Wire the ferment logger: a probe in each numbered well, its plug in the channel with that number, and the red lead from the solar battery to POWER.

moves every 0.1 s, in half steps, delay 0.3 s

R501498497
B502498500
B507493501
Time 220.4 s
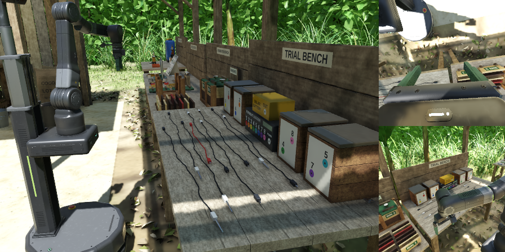C518 R387555731500600500493500600110e344473652

B513487502
B520480503
R502500496 B526474504
B532468506
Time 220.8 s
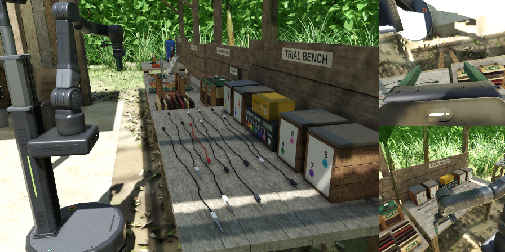C518 R388555729500600499493501600110e345473651

B537464506
B541460507
B544456507
B547453508
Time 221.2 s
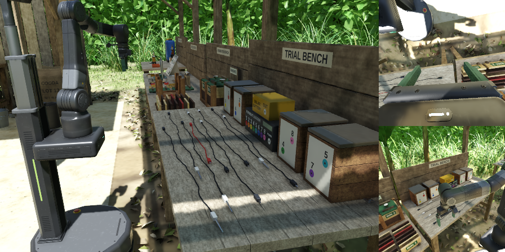C518 R400555719500600499491501600110e357473641

B548452508
B549452508
B549452508
B548453508
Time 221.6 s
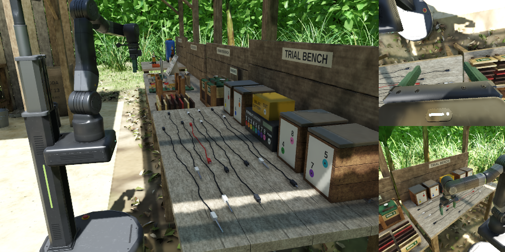C518 R417555705500600499489501599110e377473625

B545455507
B542458507
B539462506
B534466506
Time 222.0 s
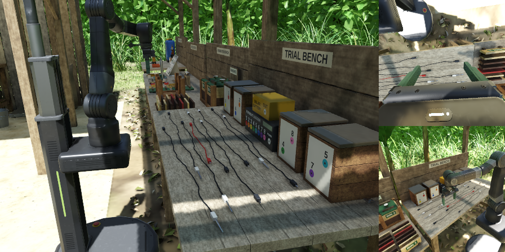C518 R440555686500600499487501599110e400473607

B529471505
B523477504
B517484502
B510490501
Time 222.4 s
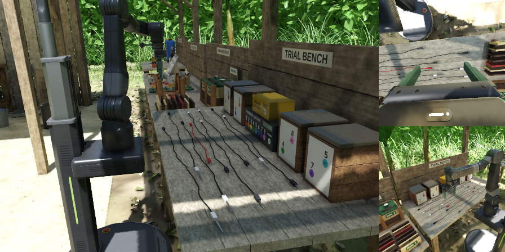C518 R457555673500600500485500599110e419473593

hold
hold
hold
hold
